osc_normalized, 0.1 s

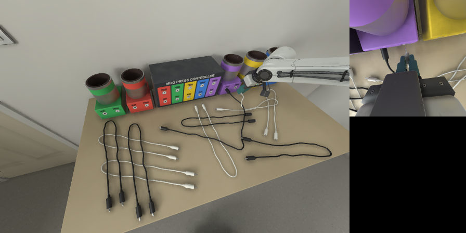R 898 -303 54, 33 0 -94, 2 -100 1, 12. Base. Head -14 54. Camera 513 177 496, 56 -15 -81, -25 -97 0

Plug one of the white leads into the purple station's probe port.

[0.017, 0.003, -0.001, 0.000, 0.000, 0.000, 1.00, 0.000, 0.000, 0.000, 0.000, 0.000]
